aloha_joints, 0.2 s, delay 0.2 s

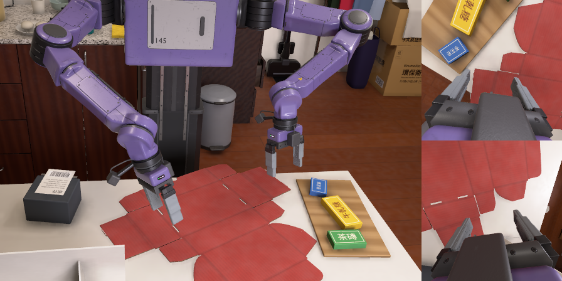R joints 86 24 71 71 -64 -58 -59, 614 -62 132, 16 32 -93, 86 41 29, 94. L joints 94 72 57 127 -99 -78 114, 403 293 112, 18 10 -98, 48 -88 0, 94. Torso joints 833. Base. Camera 1526 -122 873, -85 15 -51, 13 99 7
[1.635, 1.263, 0.997, 2.216, -1.719, -1.363, 1.987, 1.00, 1.505, 0.419, 1.245, 1.241, -1.110, -1.016, -1.022, 1.00, 0.833, 0.000, 0.000, 0.000]

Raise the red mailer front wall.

[1.635, 1.264, 0.997, 2.217, -1.719, -1.363, 1.986, 1.00, 1.481, 0.425, 1.244, 1.213, -1.263, -1.178, -0.916, 1.00, 0.833, 0.000, 0.000, 0.000]
